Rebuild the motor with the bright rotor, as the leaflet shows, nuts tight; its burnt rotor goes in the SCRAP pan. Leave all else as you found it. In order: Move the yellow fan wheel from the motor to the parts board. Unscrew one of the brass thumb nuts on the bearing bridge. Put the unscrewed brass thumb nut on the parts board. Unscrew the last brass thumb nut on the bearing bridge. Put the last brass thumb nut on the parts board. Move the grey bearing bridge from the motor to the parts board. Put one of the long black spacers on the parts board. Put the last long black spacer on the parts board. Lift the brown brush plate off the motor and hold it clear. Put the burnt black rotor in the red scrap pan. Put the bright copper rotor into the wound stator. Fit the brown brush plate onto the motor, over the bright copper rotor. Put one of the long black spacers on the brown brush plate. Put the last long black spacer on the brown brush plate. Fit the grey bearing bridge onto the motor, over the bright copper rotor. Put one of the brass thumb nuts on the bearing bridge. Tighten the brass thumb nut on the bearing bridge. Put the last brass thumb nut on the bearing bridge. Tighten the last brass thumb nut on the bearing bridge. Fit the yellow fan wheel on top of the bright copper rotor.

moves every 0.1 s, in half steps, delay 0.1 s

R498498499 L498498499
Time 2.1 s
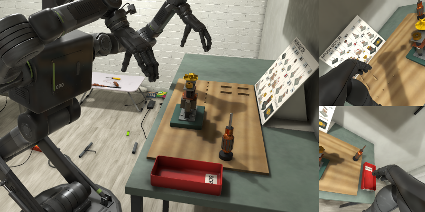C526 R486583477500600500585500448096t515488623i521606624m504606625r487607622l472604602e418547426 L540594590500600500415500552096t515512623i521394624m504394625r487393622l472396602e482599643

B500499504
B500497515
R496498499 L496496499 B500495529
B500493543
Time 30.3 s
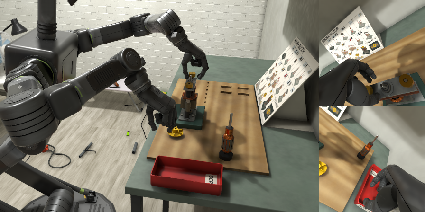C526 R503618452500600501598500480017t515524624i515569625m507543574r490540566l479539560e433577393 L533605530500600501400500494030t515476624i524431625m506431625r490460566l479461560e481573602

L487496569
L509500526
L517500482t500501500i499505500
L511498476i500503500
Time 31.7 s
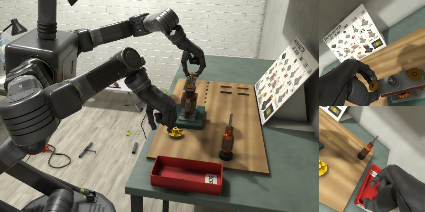C526 R503617453500600500598500480017t515524624i515569625m507543574r490540566l479539560e433577393 L533605536500600500400500494021t515471624i524436625m507435625r490460566l478461559e480574607

Li499507498m500508497r500500497l501499497
L499496502r500500497
Lr500500497l500500498
Lr500500497l500500498
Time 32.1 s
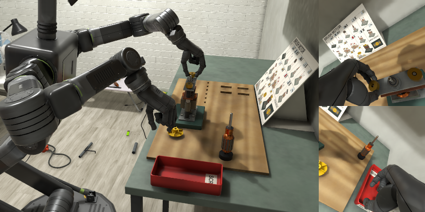C526 R503617453500600500598500480017t515524624i515569625m507543574r490540566l479539560e433577393 L533605536500600500400500494019t515470624i524437625m506436625r490460561l479460555e480574607

hold
Lt502486496i499506499r500499497l500499498
hold
L499496502
Lr499499499l500499498
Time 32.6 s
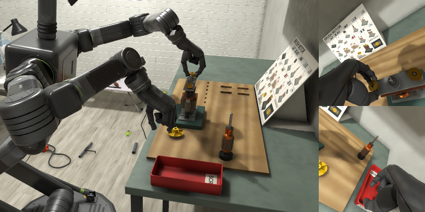C526 R503617453500600500598500480017t515524624i515569625m507543574r490540566l479539560e433577393 L533605536500600500400500494019t515470624i524437625m507436625r490459558l479459553e480574607

hold
L499496502
Lm499507498r500499499
hold
L499492502
L499486502
L499484502
hold
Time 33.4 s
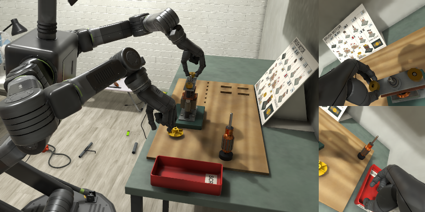C526 R503617453500600500598500480017t515524624i515569625m507543574r490540566l479539560e433577393 L533604536499600501400499494019t515471624i524437625m506437625r490458556l478458551e480574607

L496498502
L496506502
hold
hold
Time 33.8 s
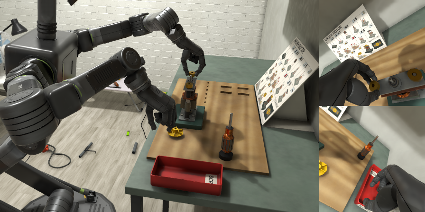C526 R503617453500600500598500480017t515524624i515569625m507543574r490540566l479539560e433577393 L533604536500600500400500494018t516470624i524437625m505437625r490458556l478458551e480574607

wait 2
Lt500488496i499505498m500506497r500499499
L499498502t500494499i500502499m500503499r500499500
Lt500501500i500499500m500499500r500501500
Lt500501500r500501500
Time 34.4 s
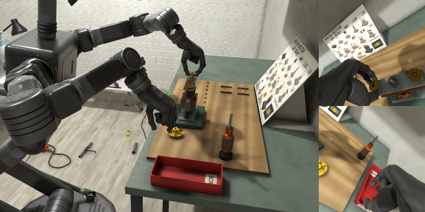C526 R503617453500600500598500480017t515524624i515569625m507543574r490540566l479539560e433577393 L533604536500600500400500494019t515470624i524437625m505437625r490457556l478458551e480574607

Lt500501500i500498500m500498500
Lt500502500i500498500m500498500
Lt500503500i500496500m500496500
Lt501504500i500496500
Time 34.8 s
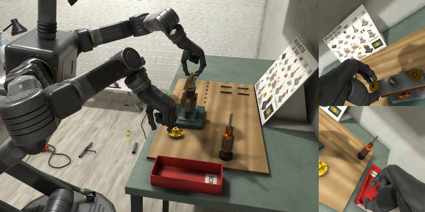C526 R503617453500600500598500480017t515524624i515569625m507543574r490540566l479539560e433577393 L533604536500600500400500494023t515473625i524435625m505434626r490458556l478458551e480574607

Lt500502500m500497500r500501502l500501502
Lr500501506l500501503
L498498503m501500500r500501505l501502506
L489500517m501500500l500500504
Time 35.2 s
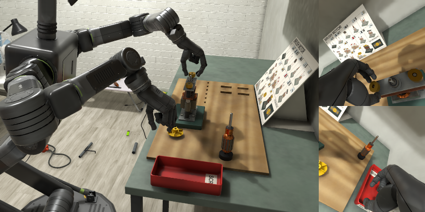C526 R503617453500600500598500480017t515524624i515569625m507543574r490540566l479539560e433577393 L533604536500600500400500494030t516476624i524431625m505431626r490459558l478459552e480574607

L476504535r500500502l500500502
L494504537r500500502l500500502
L527500521r500500502
L536498479r500500502
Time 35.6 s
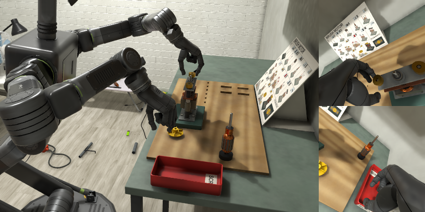C526 R503617453500600500598500480017t515524624i515569625m507543574r490540566l479539560e433577393 L532605541500600500400500494031t515476624i524429626m506431626r490460562l478460557e478575612

L521498434r500500502l500500501
L489498434r500500502
L460496459t509493500e503490485
L458496515498498499500t505494500l501500501
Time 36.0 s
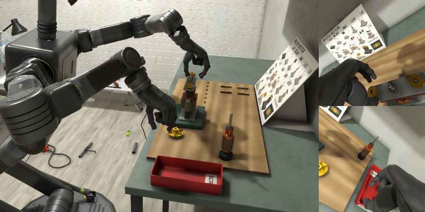C526 R503617453500600500598500480017t515524624i515569625m507543574r490540566l479539560e433577393 L535605533499600500400499495035t511480625i524431625m506431626r490460565l478460558e481575603

L474496570t501498500
L505498574
L531500543t499501500m499506498l500501501
L537498484
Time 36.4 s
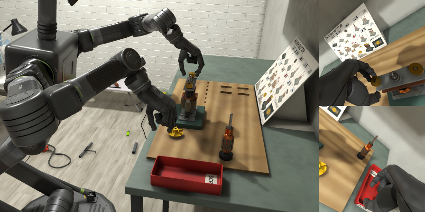C526 R503617453500600500598500480017t515524624i515569625m507543574r490540566l479539560e433577393 L532605540500600500400500494031t516475625i525428626m507429626r490460566l479460559e478575611

L522498433m500501500
L490498430m500499500e516488448
L462496457t509494500m500499500
L462498491t505495499
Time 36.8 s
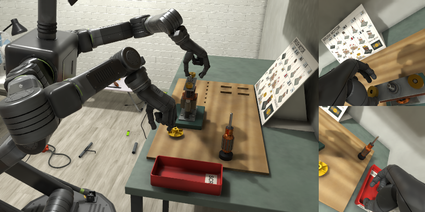C526 R503617453500600500598500480017t515524624i515569625m507543574r490540566l479539560e433577393 L535605532499600500400499494034t511480625i524431625m506431625r490460566l479461560e481575603

L479498505t501498500
L494498505
L498498503500500500500t499501500m500502500
hold
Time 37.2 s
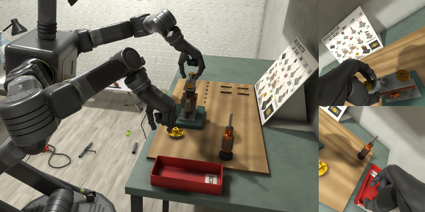C526 R503617453500600500598500480017t515524624i515569625m507543574r490540566l479539560e433577393 L531605531500600500400500494030t515475624i524431625m507429625r490460566l479461560e481574603

L496498531
L493498570m499502500
L508500573m498505499
L531498543m499507498
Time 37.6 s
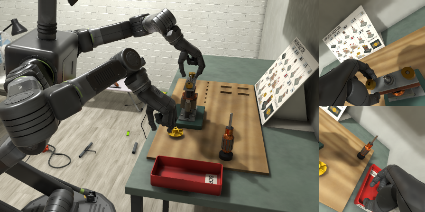C526 R503618452500600501598500480017t515524624i515569625m507543574r490540566l479539560e433577393 L531605536500600500400500494033t515476624i525429626m507426626r490460566l479461560e479575609

L536496483m500501499
L521498430e522488435
L490500430m500498500
L462496460t509494500
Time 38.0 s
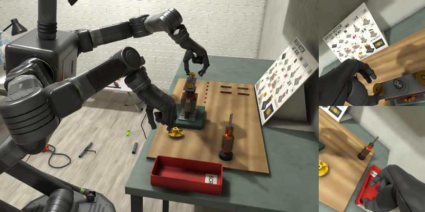C526 R503617453500600500598500480017t515524624i515569625m507543574r490540566l479539560e433577393 L536605536499600500400499494035t507481624i524431625m506432625r490460566l479461560e480575605

L459496518t505494500m500499501
L474496570t501498500
L498500559
L513500509m500506498
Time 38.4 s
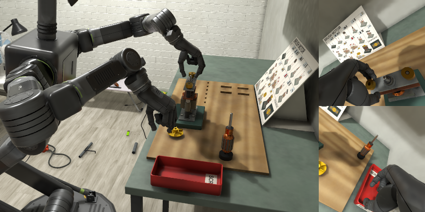C526 R503618452500600501598500480017t515524624i515569625m507543574r490540566l479539560e433577393 L531605536501600500400500494033t515475624i525429626m507426627r490460566l479461560e479575609

L516498477t500501500i499504499m500502499
hold
Lm500499500
Lt500499500m500500501
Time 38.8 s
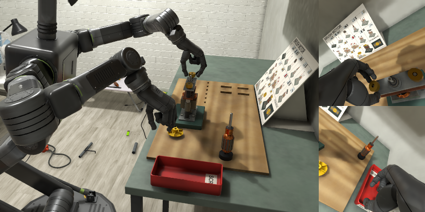C526 R503618452500600501598500480017t515524624i515569625m507543574r490540566l479539560e433577393 L533605536500600500400500494029t515476624i524431625m506431625r490460566l479461560e480575607

Lt500496500i500503500m500504500
Lt500495500
Li500503501m500505500
Lt500501500i500503500m500505500
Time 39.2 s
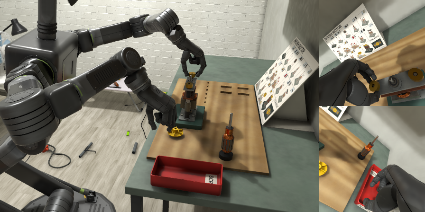C526 R503617453500600500598500480017t515524624i515569625m507543574r490540566l479539560e433577393 L533605536500600500400500494024t515473624i524433625m506434625r490460566l479461560e480575607

Lt500501500i500504500m500505500
L499498502i500505500m500499500
Li500505500
Lt500495499i499501500m500503499l500500499
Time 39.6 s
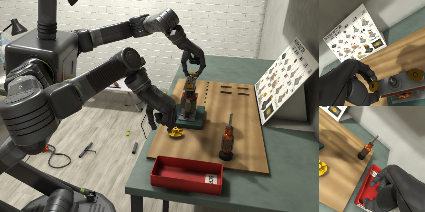C526 R503617453500600500598500480017t515524624i515569625m507543574r490540566l479539560e433577393 L533605536500600500400500494022t515474625i524437626m506437626r490460566l479461560e480575607

Lt501490498i499502498m500507498r500500498l500500498
Lt501492498m500506498r500500497l501500497
Li499503498
Lt501492498i499504499r500500497l501499497
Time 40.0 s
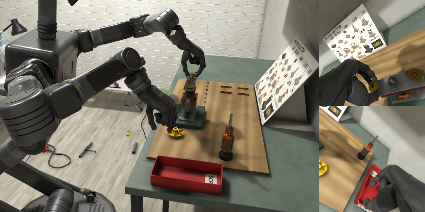C526 R503617453500600500598500480017t515524624i515569625m507543574r490540566l479539560e433577393 L533605536500600500400500494020t515472624i524437625m506437625r490460563l479461558e480575607

Lt501491498m500506498r500500497
Ll500500498
Lr500500497l500500498
L498494503l500500498
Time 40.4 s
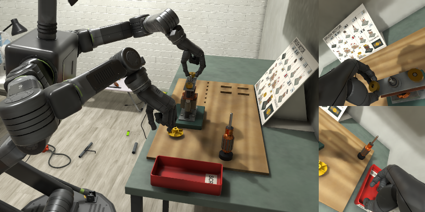C526 R503617453500600500598500480017t515524624i515569625m507543574r490540566l479539560e433577393 L533605536500600500400500494020t515472624i523438625m507437625r490460560l479461554e480575607

L498488503
L499486502t501490498r500499498l500499498
Lt500489497i500505499m499507497
Lt500487497i500506499m499507497
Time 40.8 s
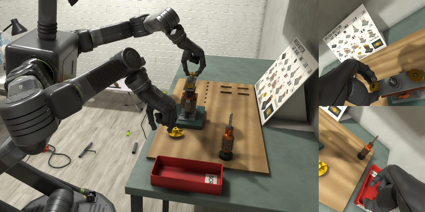C526 R503617453500600500598500480017t515524624i515569625m507543574r490540566l479539560e433577393 L533604536500600500400500494020t515472624i523438625m507437626r491459558l479460552e480575607

Lt500488497i499505499r499499499l500499499
Lt500491498i499503499m500506498
Lr499499499l500499499
Lr500499499
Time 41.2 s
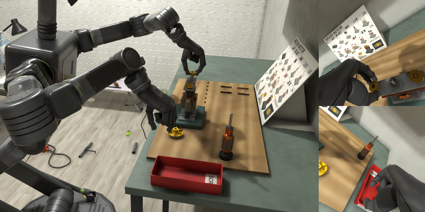C526 R503617453500600500598500480017t515524624i515569625m507543574r490540566l479539560e433577393 L533603536500600500400500494019t515472624i524438625m506437626r490458557l478459551e480575607

L498500503
hold
hold
hold
L496484502
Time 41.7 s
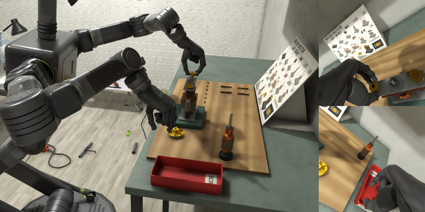C526 R503617453500600500598500480017t515524624i515569625m507543574r490540566l479539560e433577393 L533604536500600500400500494019t515472624i524438625m506437626r490458556l478458551e480575607

L498466506
L499450526500504500500e489474512
L498454549500508500500e480480537
L498486574498512499500
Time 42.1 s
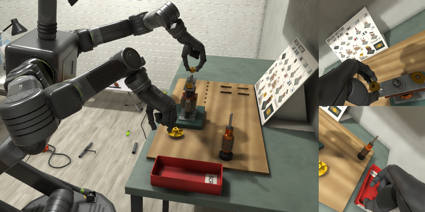C526 R503617453500600501598500480017t515524624i515569625m507543574r490540566l479539560e433577393 L534598538500600500400500495019t515472624i524438625m506437626r490458556l478458551e479572608

L500528585500514500500t500488497i499504499m500507497r500499500
L501562583500514500500t501487497i499505499m500508497
L502574572500512500500t500491497i500503499m500506497
L500582568500510500500t500491498
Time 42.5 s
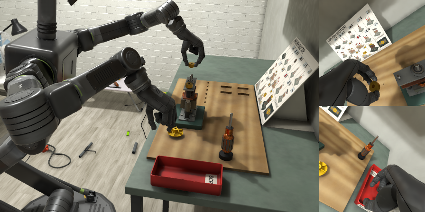C526 R503617453500600500598500480017t515524624i515569625m507543574r490540566l479539560e433577393 L534602554500600500400500504019t515472624i523438625m506437626r490457556l478458551e473577622

L500582568500510500500e461546558
L498580567500512500500e456540555
L500580568500512500500e455538549
L499580569500510500500e455538545
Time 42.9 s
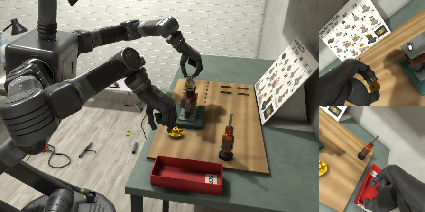C526 R503617453500600500598500480017t515524624i515569625m507543574r490540566l479539560e433577393 L535620568500600500401500512019t514472624i524438625m506438625r490457556l478458551e465587635

L499582565500510500500e457536538
L500572546
L500560529498504499500
L499544512
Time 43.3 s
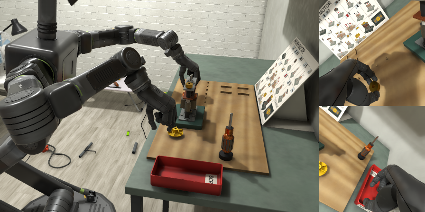C526 R503617453500600500598500480017t515524624i515569625m507543574r490540566l479539560e433577393 L535639581500600500402500519019t514472624i524438625m506438625r490457556l478458551e455596643

L499528504t500493498i499502499m500504498
L497512501501500498500t500498500i500501500m500501500
Lt500501500i500499500m500499500
Lt500501500i500499500m500499500
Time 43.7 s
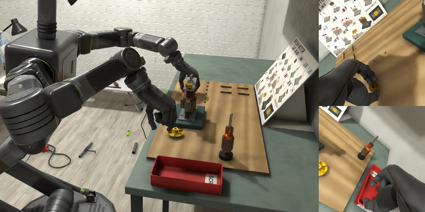C526 R503617453500600500598500480017t515524624i515569625m507543574r490540566l479539560e433577393 L536644583501600499402501520020t514472624i524438625m506437625r490457556l478458551e455597644

Lt500502500i500498500m500498500
Lt500502500i500497500m500497500
Lt500505500i500493500m500493500r500501501l500501501
Lt501507500i500493500m500493500r500500503
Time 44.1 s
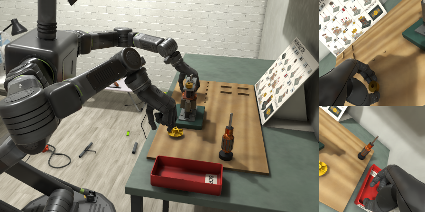C526 R503617453500600500598500480017t515524624i515569625m507543574r490540566l479539560e433577393 L535644583501600500402501520024t514475624i524436625m506435625r490457556l478458551e455597644

Lt501505500i500494500r500501504l501502505
Lt501501500r500503505l501501504
Lt500499500r500502506l501501506
hold
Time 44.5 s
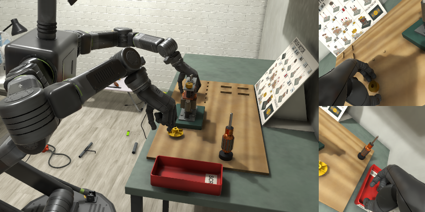C526 R503617453500600500598500480017t515524624i515569625m507543574r490540566l479539560e433577393 L535644583501600500402501520037t515480624i524428625m506428625r490459560l479460555e455597644

Lt500499500r500499503l500501503
Lr500500502
Ll500500501
hold
hold
L498496499
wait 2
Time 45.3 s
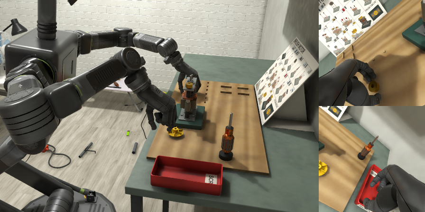C526 R503617453500600500598500480017t515524624i515569625m507543574r490540566l479539560e433577393 L535644583501600500402501520036t515479624i524428625m506428625r490460566l479461559e455597644

hold
L498482499
L499464497
L498440484500502500500
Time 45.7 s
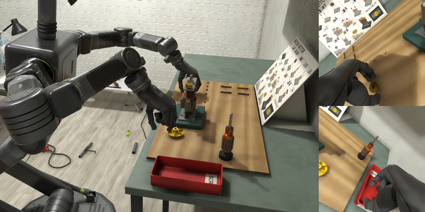C526 R503617453500600500598500480017t515524624i515569625m507543574r490540566l479539560e433577393 L535641582501600500402501520036t515479624i524428625m506428625r490460566l479461559e455596643

L495422468500504500500
L493414449500506500500e530462477
L492416437502506501500
L493414432502508501500
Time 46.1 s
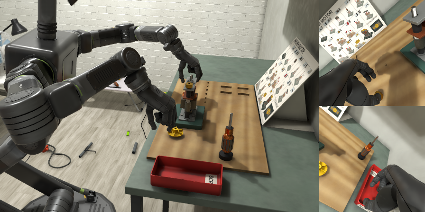C526 R503617453500600500598500480017t515524624i515569625m507543574r490540566l479539560e433577393 L535626574500600500403501523036t515479624i524428625m506428625r490460566l479461559e459592641

L491416431500508500500
L491416431498508499500
L492416429500508500500
L493418425500508500500e537450443
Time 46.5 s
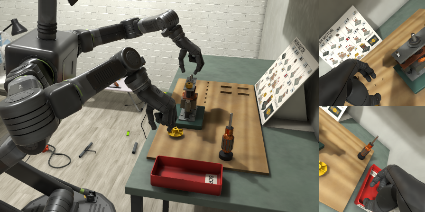C526 R503617453500600500598500480017t515524624i515569625m507543574r490540566l479539560e433577393 L533606558500600500404500529036t515479624i524428625m506428625r490460566l479461559e469581629

L490430418500508500500
L489446410500510500500
L489466403500510500500
L489482396500510500500
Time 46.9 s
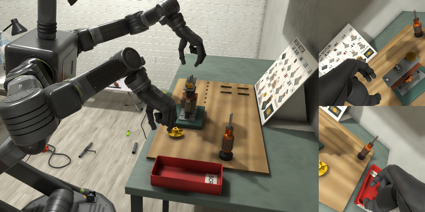C526 R503617453500600500598500480017t515524624i515569625m507543574r490540566l479539560e433577393 L531596541500600500406500535036t515479624i524428625m506428625r490460566l479461559e474574619

L489494396500510500500e530482421
L488500400498512499500e523484426
L490504411498510499500
L492510437498508499500
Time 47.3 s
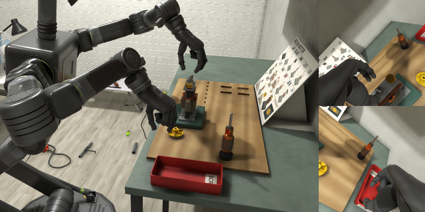C526 R503617453500600500598500480017t515524624i515569625m507543574r490540566l479539560e433577393 L529595519500600501409500542036t515479624i524428625m506428625r490460566l479461559e480571603

L495510461
L497504483
hold
L498498503
